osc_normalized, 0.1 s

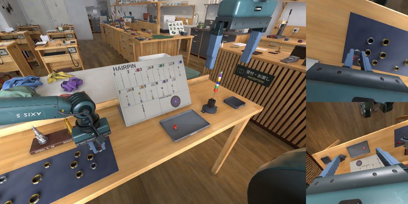R 348 -332 371, 0 0 -100, 0 100 0, 110. L 462 56 45, 2 0 -100, -15 99 0, 20. Base. Camera 111 -32 476, 76 -29 -59, -36 -93 0

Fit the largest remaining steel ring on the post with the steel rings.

[0.000, 0.000, 0.000, 0.000, 0.000, 0.000, -1.00, 0.060, 0.114, 0.050, 0.000, 0.000, 0.000, 0.77, 0.000, 0.000, 0.000]
